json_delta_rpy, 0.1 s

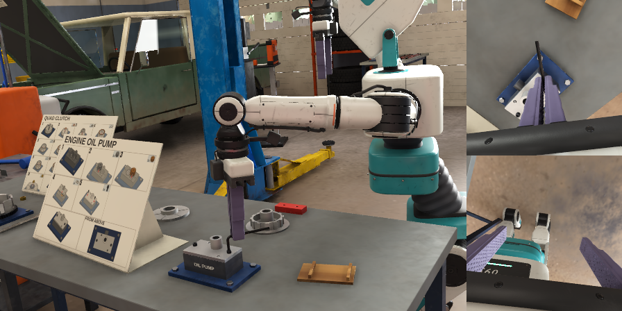R 279 -121 341, 0 0 -100, 0 -100 0, 128. L 359 632 96, 4 0 -100, -56 82 -2, 4. Base. Camera 21 1529 493, 34 -91 -24, -94 -32 -10

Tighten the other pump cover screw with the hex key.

{"left": {"position": {"x": -0.4, "y": 0.5, "z": 0.0}, "rotation": {"roll": -0.1, "pitch": 0.0, "yaw": -1.3}, "grip": 0.00}}
